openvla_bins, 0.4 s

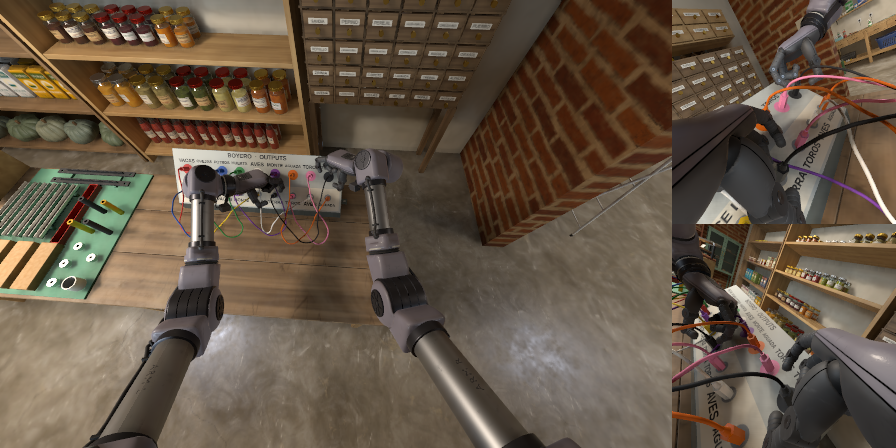R -28 -149 733, -40 35 85, -63 -77 2, 32, tips 16 14 110, 24 79 111, 5 44 74, -11 40 66, -27 37 60. L -208 -92 756, 40 38 83, -72 70 3, 32, tips 16 -14 110, 24 -78 111, 5 -44 75, -11 -40 67, -27 -38 61. Base. Head 0 63. Camera 1537, 0 -45 -89

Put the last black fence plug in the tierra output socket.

131 125 120 128 128 128 85 128 128 128 128 128 128 128 128 128 128 128 128 128 128 128 124 124 118 128 128 128 84 128 127 128 128 128 128 128 128 128 128 128 127 128 128 126 128 128 128 128 128
